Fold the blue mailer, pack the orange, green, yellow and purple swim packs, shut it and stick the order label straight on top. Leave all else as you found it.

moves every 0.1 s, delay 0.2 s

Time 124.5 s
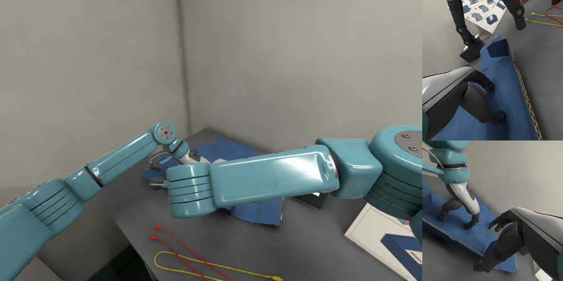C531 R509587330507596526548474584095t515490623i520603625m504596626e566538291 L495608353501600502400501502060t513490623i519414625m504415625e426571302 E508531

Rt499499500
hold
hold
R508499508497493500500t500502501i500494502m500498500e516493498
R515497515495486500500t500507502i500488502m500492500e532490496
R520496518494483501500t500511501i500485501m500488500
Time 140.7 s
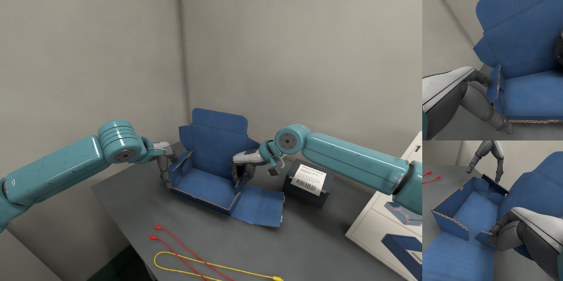C531 R527601350492599494423498564000t513543623i519554625m505555624e596553284 L474590352523597507501506400096t515512623i521396625m504394625e400567291 E508531

L515511495512509510500i501499500
L512513496513508508500i501498499
L507510497508505504500i501497499
hold
hold
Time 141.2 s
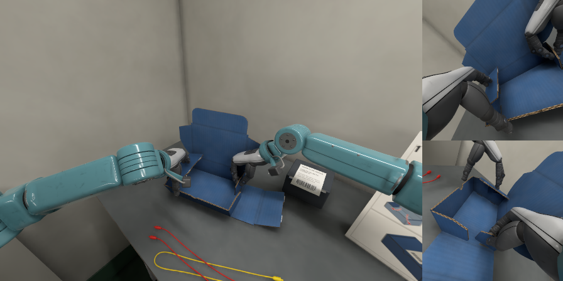C531 R527601350492600494423498564000t513543623i519554625m505555624e596553284 L481593349508596525485526405096t515512623i521393624m504393625e405569294 E508531

Li501503501
Lm501502500
L503505504499502502500i501504501
L505506508500504503500
L507506511498504504500i502503502
L508507512496504505500m501501501
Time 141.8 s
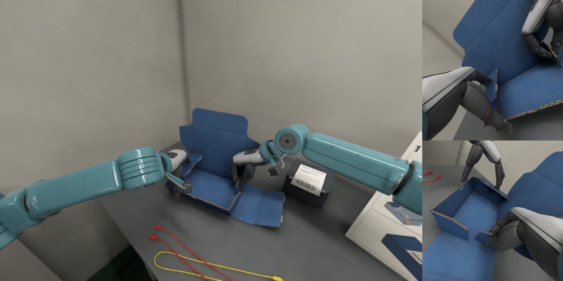C531 R527601350492600494423498564000t513543623i519554625m505555624e596553284 L482594349507596527483528405096t515512623i520394624m504393625e405570293 E508531

L510508512494504505500i504502501
L512511511491504506500
L512514508489504508500t502498501
L512519505486504510500t503497501i505505502m502505501
L508525505484503512500i506505502
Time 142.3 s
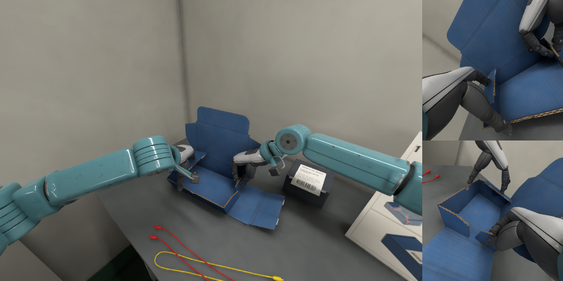C531 R528601350492600495424497564000t513543623i519554625m505555624e597553284 L485594355500597522477522405096t513514622i519393623m503390625e411568297 E508531

L505531505482502513500i506505502m504506502e525493511
L501536505479502514500t502497501
L496540505477502514500t501499500i507510503m505509503
L492544504476502514500t499501500i508513504m505512504
R501504506499500500500 L500505504500500499500t499498501i509521507m506519504
